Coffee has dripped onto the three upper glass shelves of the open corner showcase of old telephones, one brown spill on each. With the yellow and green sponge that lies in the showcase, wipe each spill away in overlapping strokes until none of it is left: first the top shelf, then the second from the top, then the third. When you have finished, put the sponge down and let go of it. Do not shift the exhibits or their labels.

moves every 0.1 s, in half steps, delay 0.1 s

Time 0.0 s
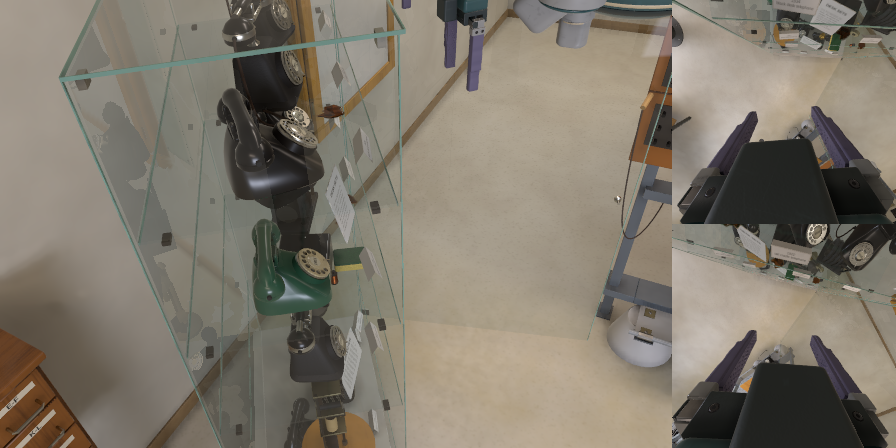C541 R524615560500600500473500596080e565566596 L545621483500600500473500596080e569562432

hold
R500502500 L500502500
R500510500e500510500 L500510500e500510500
R500522500e500522500 L500522500e500522500
R500532500e500532500 L500532500e500532500
R500540500e500538500 L500538500e500538500
R500548500e501542502 L500548500e500544500
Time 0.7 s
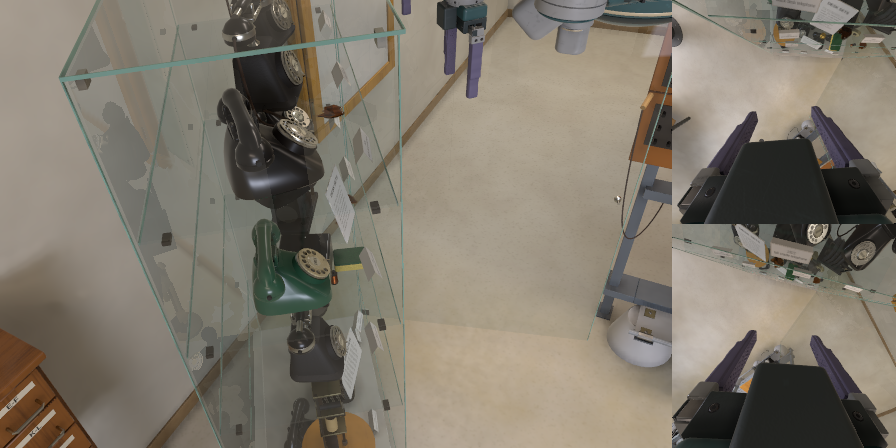C541 R524619560500600500473500596080e566569596 L545625483500600500473500596080e568566432

R500550500e501544502 L500550500e500546500
R500546500e500544500 L500548500e500546500
R500546500e500546500 L500548500e500548500
R500544500e500546500 L500546500e500546500
R500544500e500546500 L500544500e500546500
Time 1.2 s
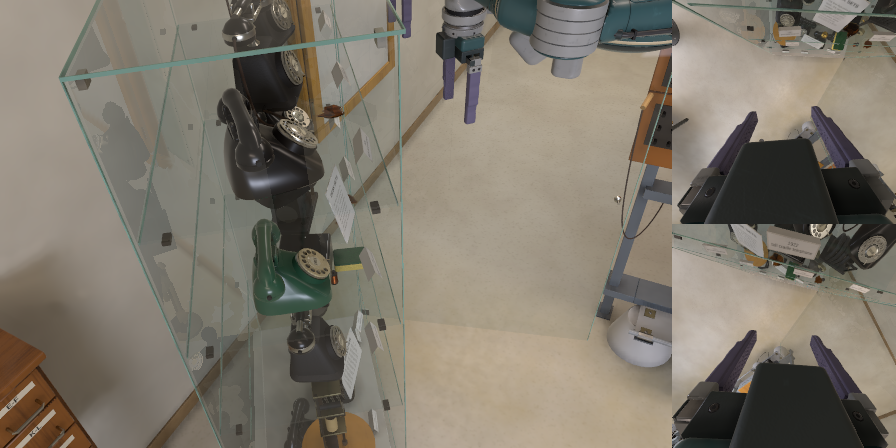C541 R524631561500600500473500596080e566581596 L545636483500600500473500596080e568578432

R500544500e500546500 L500542500e500544500
R500544500e500546500 L500544500e500544500
R500546500e500546500 L500546500e500546500
R500546500e500546500 L500546500e500546500
R500546500e500546500 L500544500e500546500
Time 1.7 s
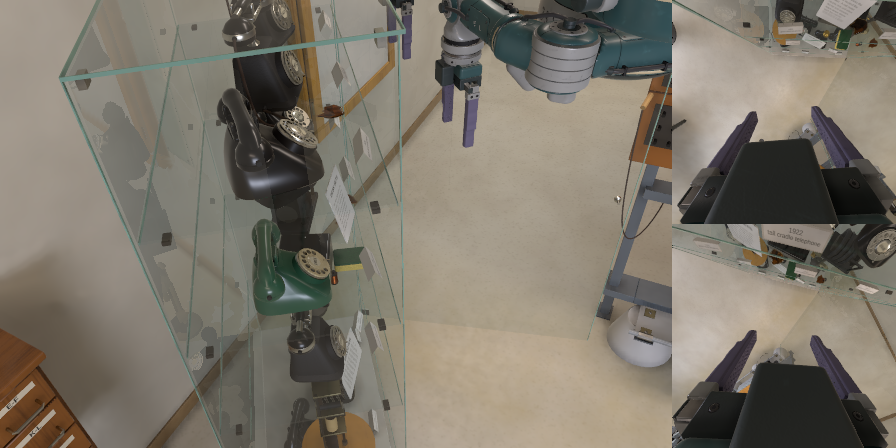C541 R524644561500600500473500596080e566593596 L545650483500600500472500596080e568590432

R500548500e500546500 L500546500e500546500
R500546500e500546500 L500546500e500546500
R500546500e500546500 L500546500e500546500
R500546500e500546500 L500546500e500546500
R500544500e500546500 L500546500e500546500
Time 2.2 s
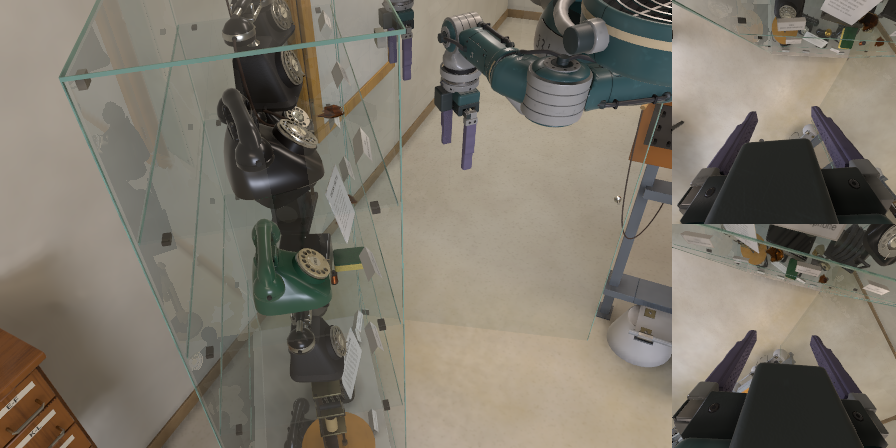C541 R524655561500600500473500596080e566605596 L545661483500600500472500596080e568603432

R500546500e500546500 L500546500e500546500
R500546500e500546500 L500546500e500546500
R500542500e500544500 L500542500e500544500
R500536500e499542498 L500536500e500540500
R500526500e499536498 L500526500e500532500
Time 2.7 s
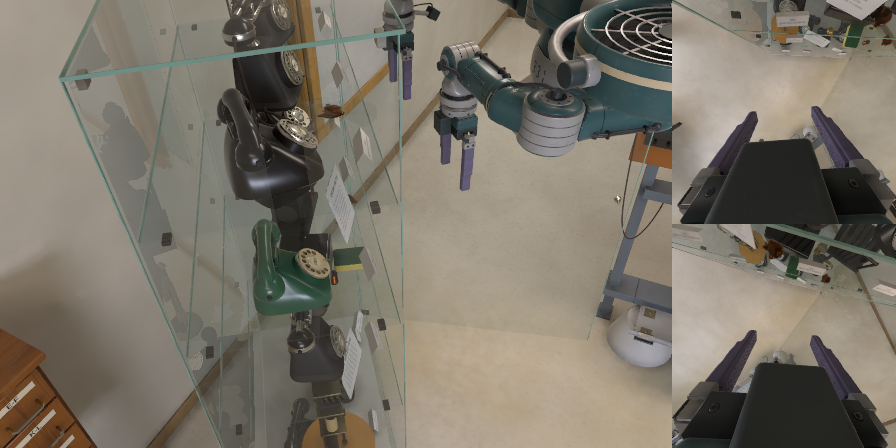C541 R524668561500600500473500596080e566618596 L545674483500600500473500596080e568615432

R500516500e499522498 L500516500
hold
hold
hold
R500504500 L500506500
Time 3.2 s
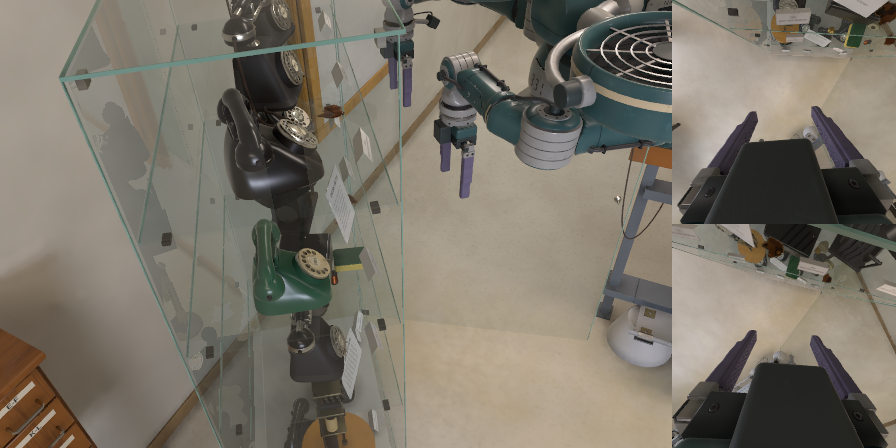C541 R524672561500600500473500596080e565622596 L545678483500600500472500596080e569619432

R500512500e500512500 L500512500e500510500
R500522500e500524500 L500522500e500522500
R502532499e500534500 L500532500e500532500
R500542500e500538500 L500540500e500540500
R500550500e501542502 L500550500e500546500
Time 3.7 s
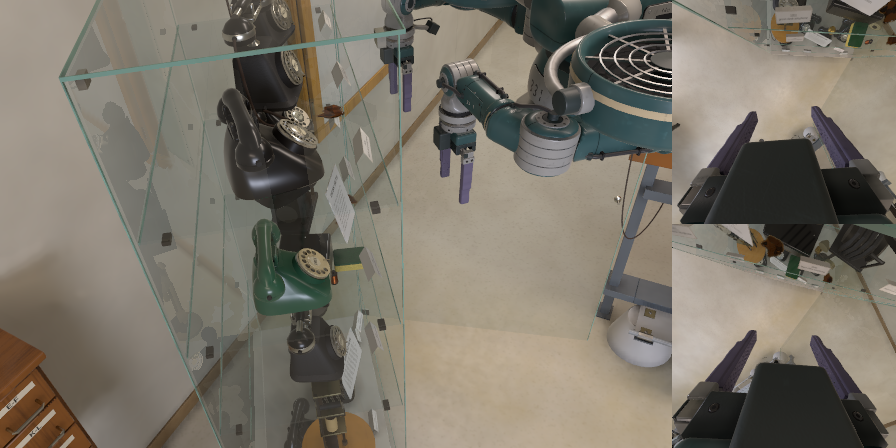C541 R524676560500600500473500596080e565627596 L545682483500600500472500596080e568623432

R500552500e501544502 L500552500e500548500
R500546500e500544500 L500546500e500544500
R500544500e500544500 L500544500e500544500
R500544500e500544500 L500544500e500544500
R500544500e500544500 L500544500e500544500
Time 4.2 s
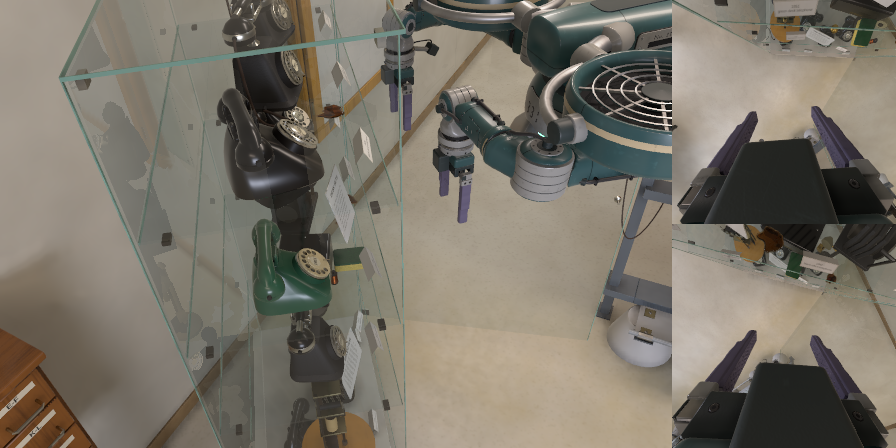C541 R524689561500600500473500596080e566638596 L545695483500600500473500596080e568635432

R500544500e500544500 L500544500e500544500
R500544500e500544500 L500544500e500544500
R500542500e500544500 L500542500e500544500
R500544500e500544500 L500544500e500544500
R500544500e500544500 L500544500e500544500
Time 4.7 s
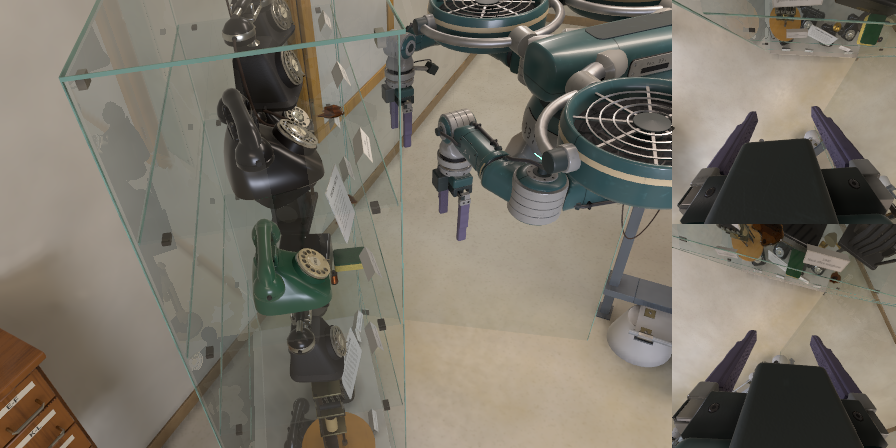C541 R524700561500600500473500596080e566650596 L545705483500600500473500596080e568647432

R500544500e500544500 L500546500e500544500
R500544500e500544500 L500544500e500544500
R500544500e500544500 L500542500e500544500
R500544500e500544500 L500544500e500544500
R500544500e500544500 L500546500e500544500
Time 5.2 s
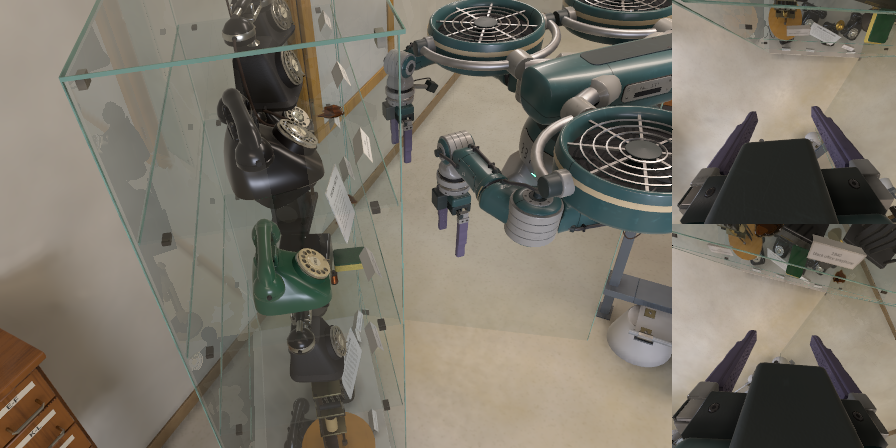C541 R524712561500600500473500596080e566661596 L545718483500600500473500596080e568659432

R500544500e500544500 L500544500e500544500
R500542500e500544500 L500542500e500542500
R500542500e500544500 L500542500e500544500
R500540500e500544500 L500540500e500542500
R500534500e499542498 L500532500e500538500
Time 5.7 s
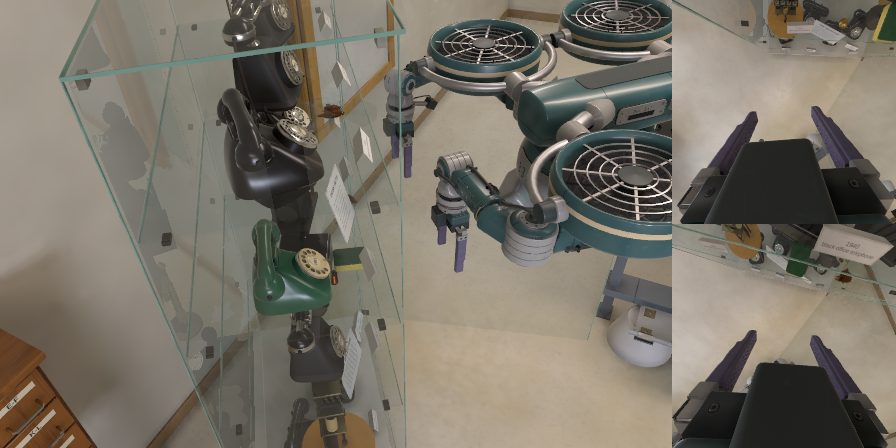C541 R524724561500600500473500596080e566673596 L545730483500600500473500596080e568670432

R500524500e499532498 L500522500e500528500
R500512500 L500512500
hold
hold
hold
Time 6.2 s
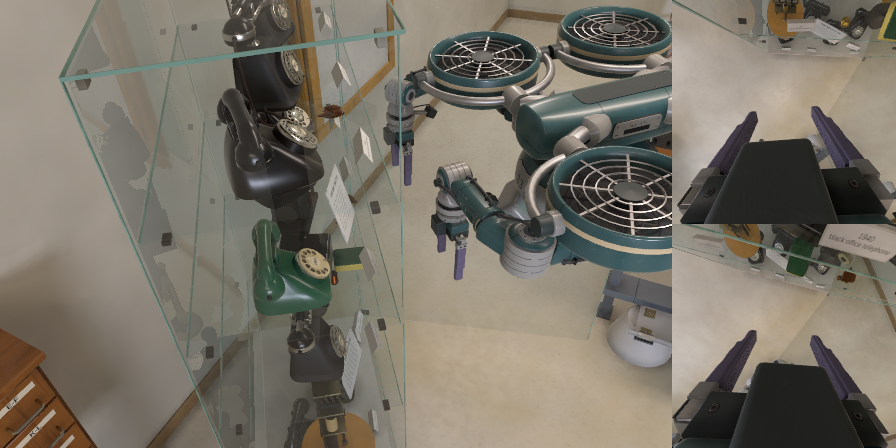C541 R524729561500600500473500596080e565679596 L545734483500600500472500596080e568676432

hold
R493532498498504510500 L509512474
R484568500496506520500 L517524446
R479594500495508528500 L522534425
R474602501495510531500 L521536424
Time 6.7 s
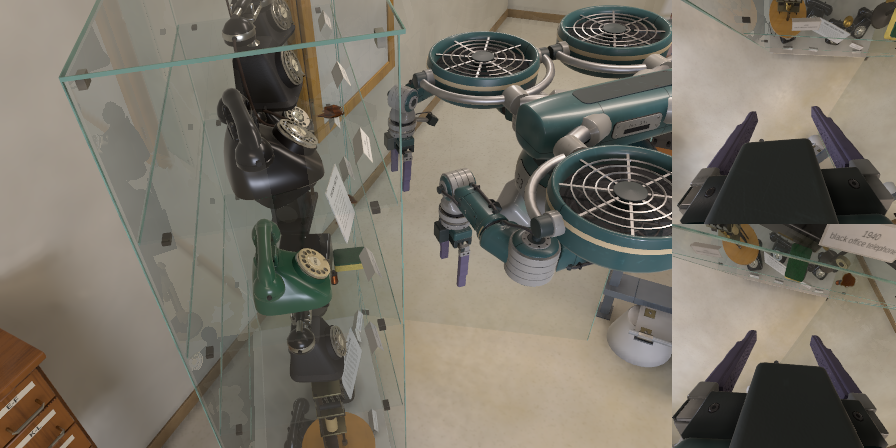C541 R523733560495600499474500597080e568681598 L546736479500600500472500596080e570678427

R475606498495510534500 L520532435
R473606500495512534500 L515522450
R473602500493512535500 L508512472
R473596500493510535500
R474580501495510536500
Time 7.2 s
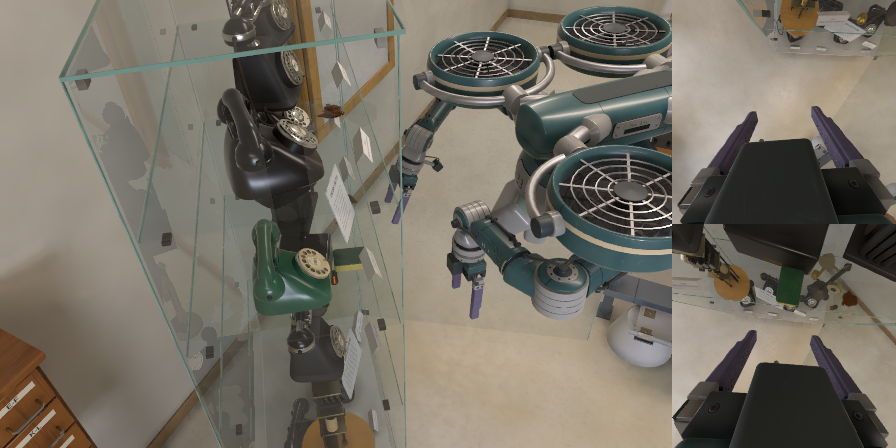C541 R516763560465594496485498599080e572685600 L551744463500600500472500596080e578682414

R472566498493510535500 L500500500
R461570497494508527500
R445576495e456548461
R428572494500502506500
R414556495 L500500500
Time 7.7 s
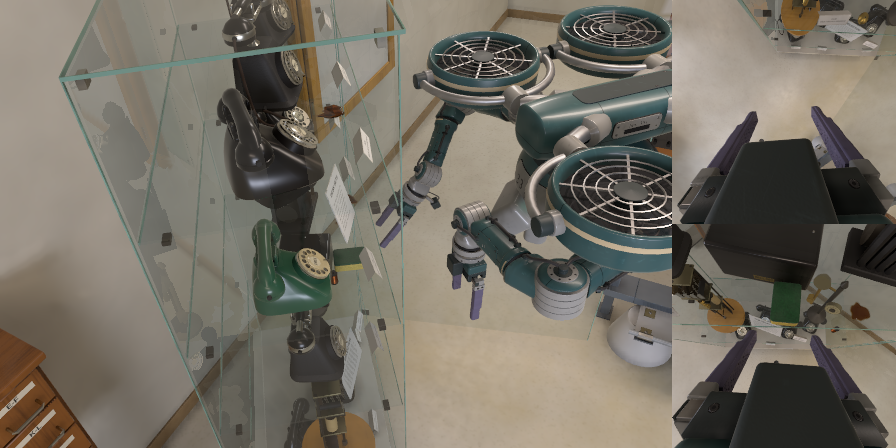C541 R508781560444583495492500600080e566696594 L551744462500600500472500596080e578682414

R424542495500500500500
R438524496
R463510497
hold
R498500501
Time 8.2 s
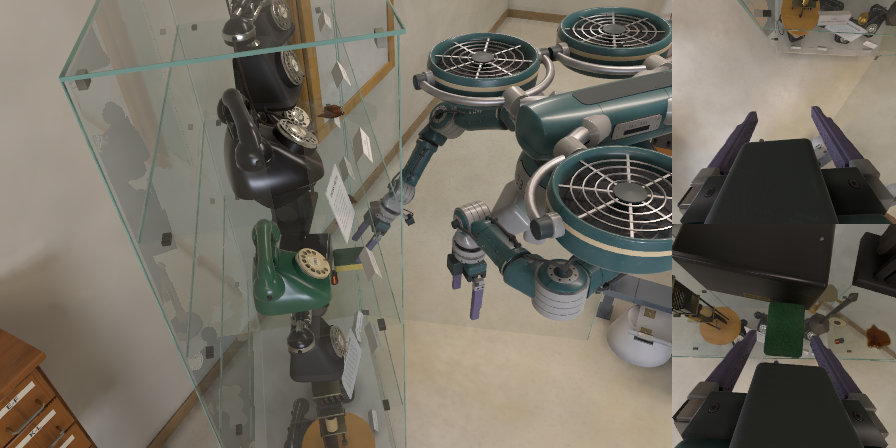C541 R489793559443582495492500600080e556704582 L551744462500600500473500596080e578682414

hold
R498502501
R492514499
R485526497500502500500
R482532497
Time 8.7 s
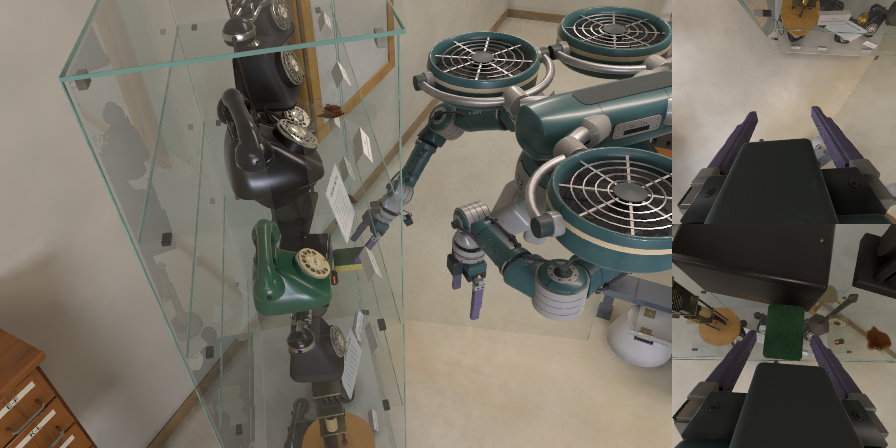C541 R488794559443582495492500600080e556705581 L551744462500600500472500596080e578682414

R480532499
R482532500
R483528499
R489516499
hold
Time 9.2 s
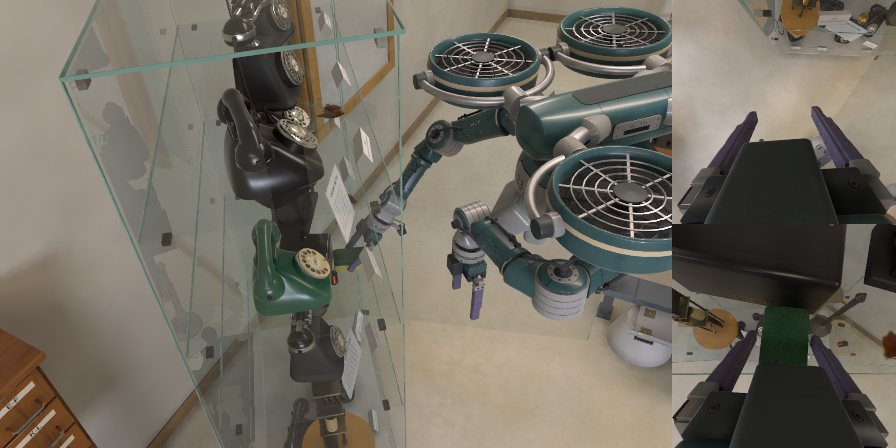C541 R484802558443582496493500600080e553711571 L551744462500600500472500596080e578682414

hold
hold
R500500500500502500468
hold
R500500500
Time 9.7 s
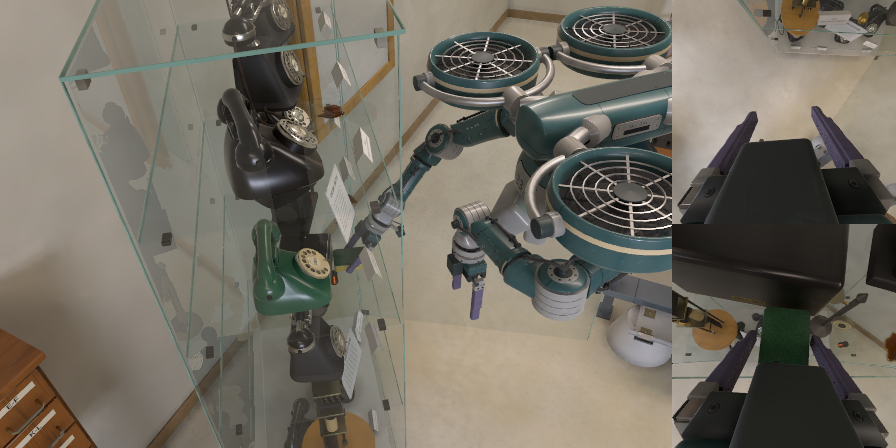C541 R483803558443582496493500600080e553712570 L551744462500600500473500596080e578682414

hold
hold
hold
hold
R500500500500500500493
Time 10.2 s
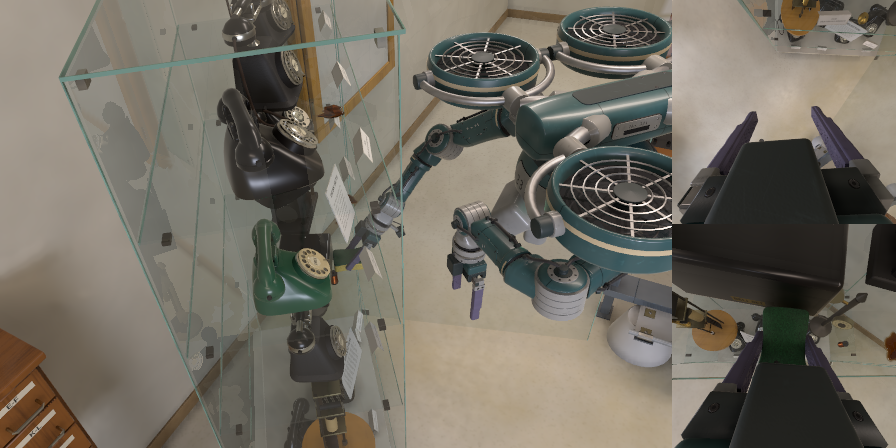C541 R483803558443582496493500600052e553712570 L551744462500600500472500596080e578682414

hold
hold
hold
hold
R508478501500500500497
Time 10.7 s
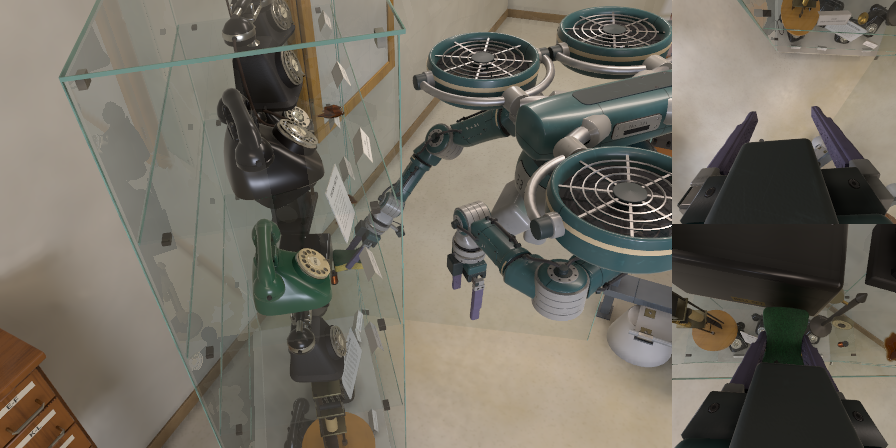C541 R483803558443582496493500600047e553712570 L551744462500600500472500596080e578682414

R520456501
R541444504500500500497
R566448503
R587460506500500500497
R600468506
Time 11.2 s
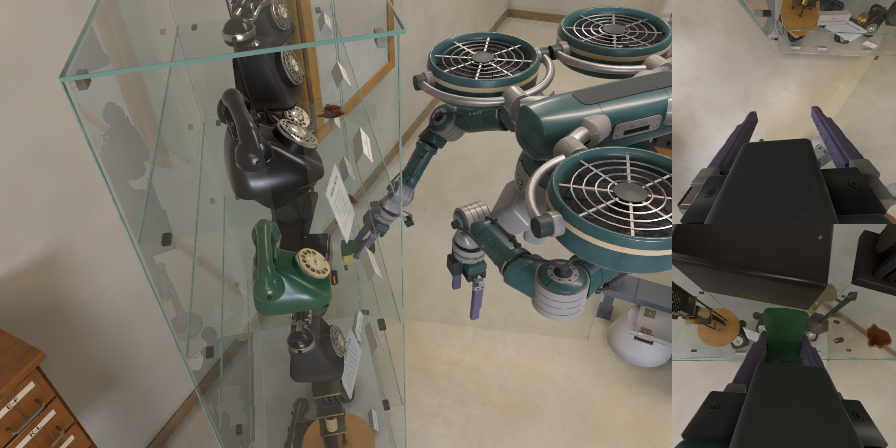C541 R489794559443582496494500600044e558704584 L551744462500600500473500596080e578682414

R597464495500500500497
R586452481
R560438459499498498497
R531428441500496497500
R515420432500496497497
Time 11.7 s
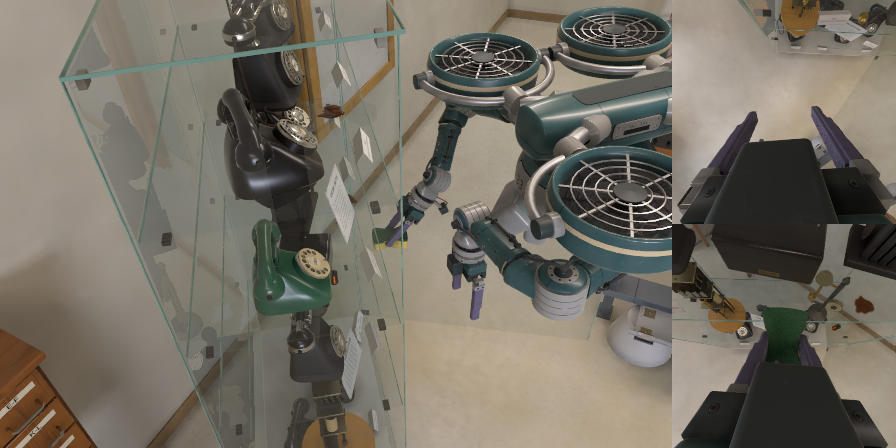C541 R514780555443582496493500600041e568696596 L551744462500600500472500596080e578682414

R511420430500496497500e477488488
R509418428500496497497e469490482
R509418428500494497500e462490475
R509420428499496498497
R508420430499496498500
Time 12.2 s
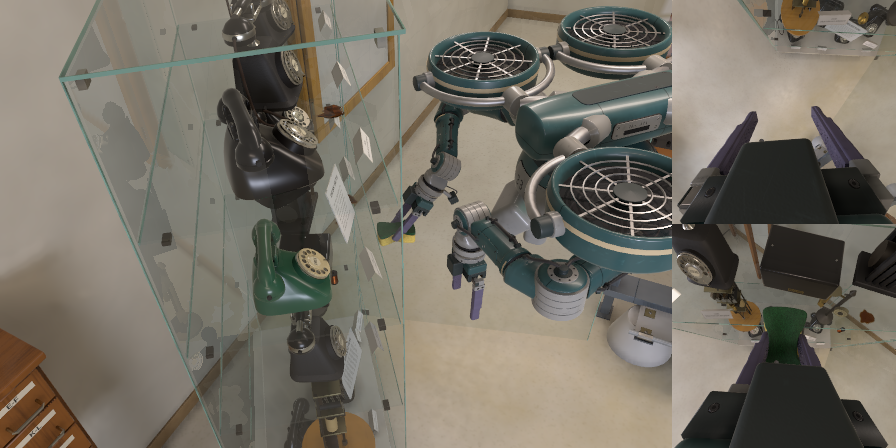C541 R517758537445583494490500599039e562693592 L551744462500600500473500596080e578682414

R509420431500496497497
R507422435
R507436447500498500497
R504454462500498500500
R501476480500498500497
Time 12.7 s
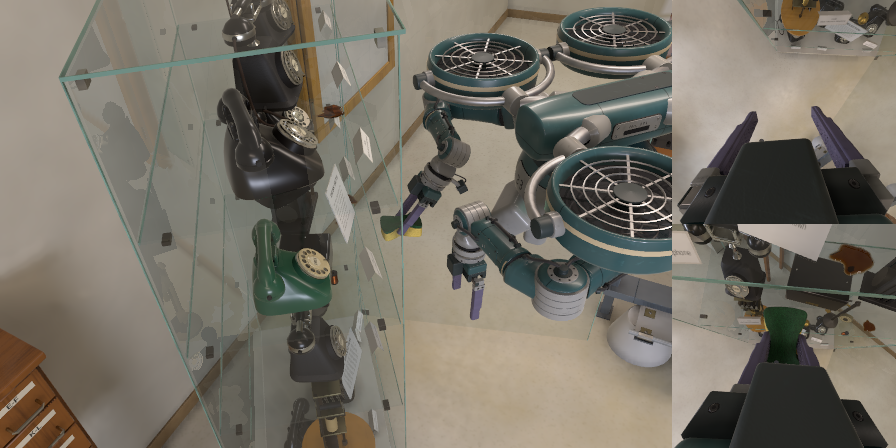C541 R519738520446584493487500599036e550690580 L551744462500600500473500596080e578682414

R501492492
R502500499500500500497
hold
R498500501500500500497
R498498501 L500496500
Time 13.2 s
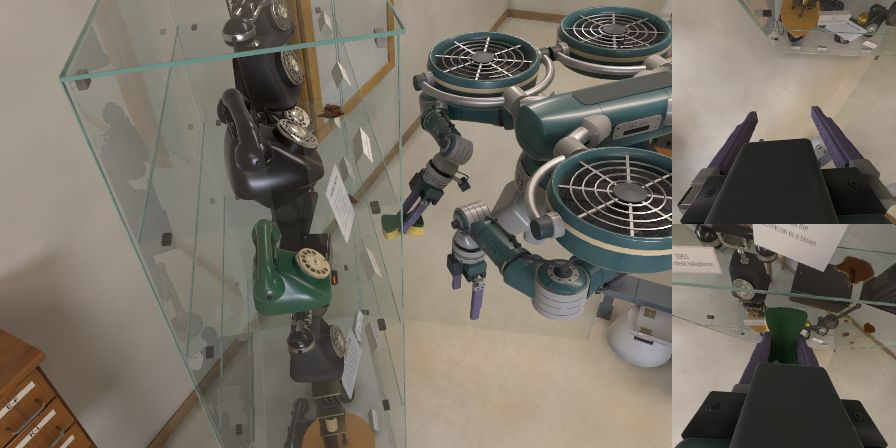C541 R519735518446584493486500599035e548689577 L551744462500600500473500596080e578682414

R500490500500500500497e500486503 L500490500e498490501
R500482500e500478500 L500484500e500482500
R500476500500500500497e500474500 L500478500e500476500
R500472500e500470500 L500470500e500470500
R500464500500500500497e500464500 L500462500e500462500
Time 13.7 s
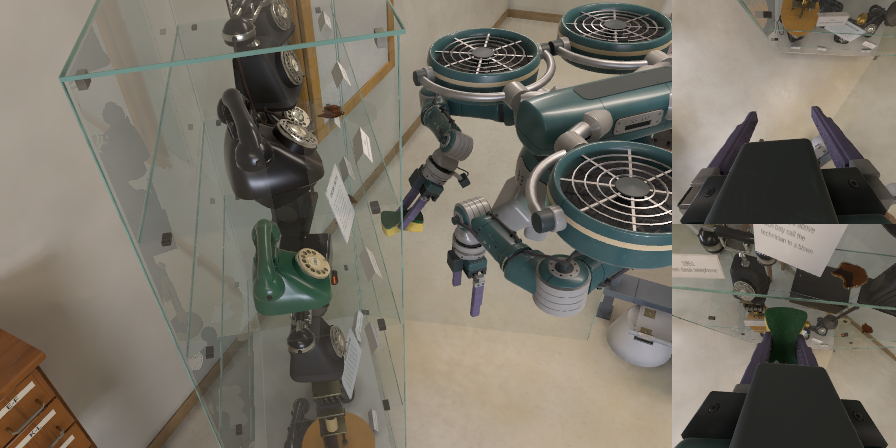C541 R519732518446584493486500599033e548685577 L551740462500600500473500596080e578679414

R500458500e500458500 L500456500e500458500
R500452500500500500497e500454500 L500452500e500456500
R500446500e500450500 L500446500e500450500
R500448500500500500497e500452500 L500450500e500450500
R500450500e500452500 L500450500e500452500
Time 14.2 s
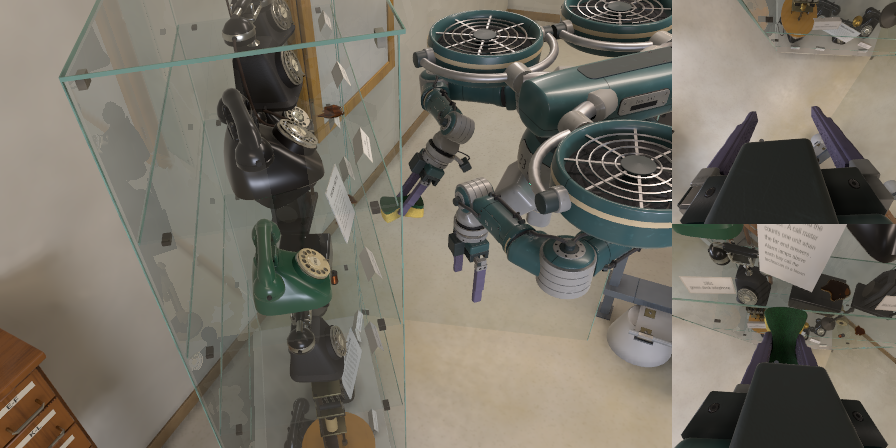C541 R519720518446584493486500599032e548674577 L551728462500600500472500596080e578667414

R500454500500500500497e500454500 L500454500e500454500
R499454498e500454500 L500454500e500454500
R500454500500500500497e500454500 L500456500e500454500
R500456500e500454500 L500456500e500456500
R500454500500500500497e500454500 L500454500e500454500
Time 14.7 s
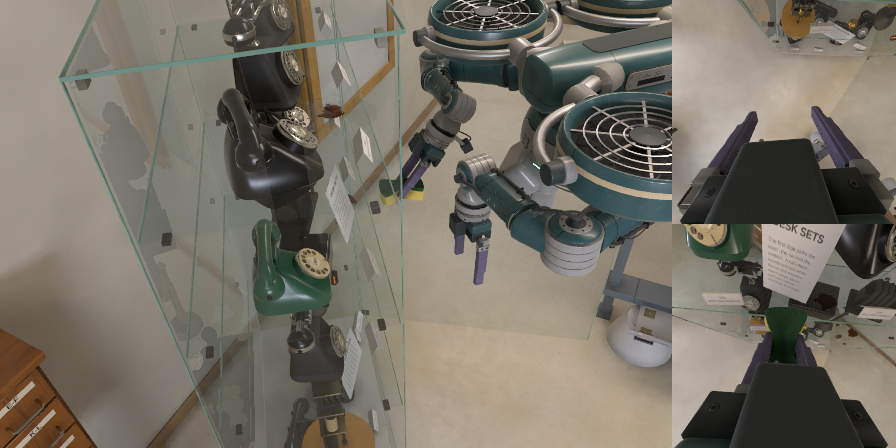C541 R519707518446584493486500599031e548662577 L551716462500600500472500596080e578655414

R500454500e500454500 L500454500e500454500
R500454500e500454500 L500454500e500454500
R500456500e500456500 L500456500e500456500
R500460500e500458500 L500458500e500458500
R500456500e500458500 L500456500e500456500
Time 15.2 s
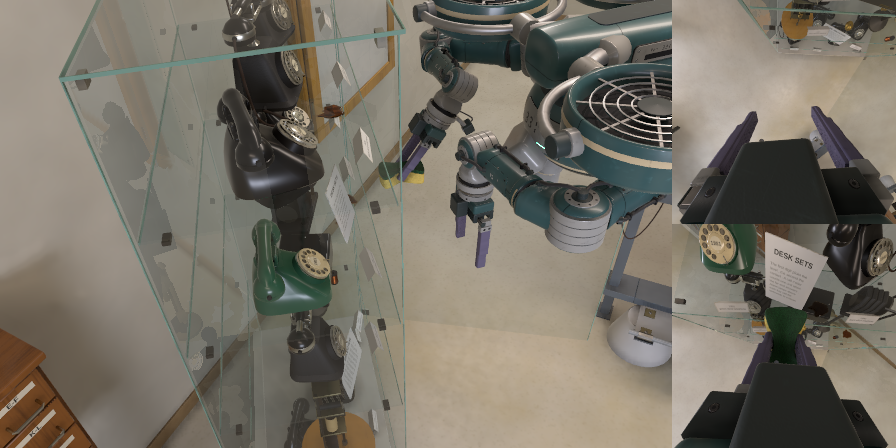C541 R519695518446584493486500599031e548650577 L551704462500600500472500596080e578643414

R500456500e500456500 L500458500e500456500
R500458500e500456500 L500460500e500458500
R500456500e500456500 L500456500e500458500
R500456500e500458500 L500456500e500456500
R500460500e500458500 L500458500e500458500
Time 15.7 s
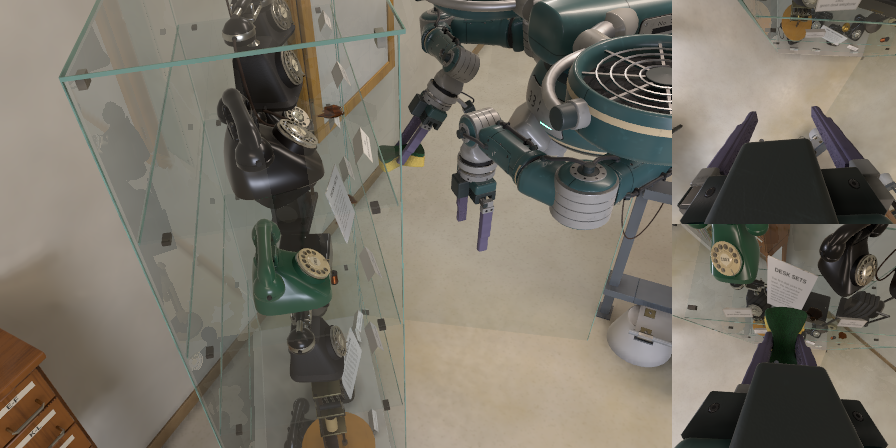C541 R519685518446584493486500599031e548638577 L551693462500600500472500596080e578631414

R500462500e500460500 L500460500e500460500
R498460501e500460500 L500460500e500460500
R500464500e500464500 L500464500e500464500
R500464500e500464500 L500464500e500464500
R500462500e500464500 L500464500e500464500
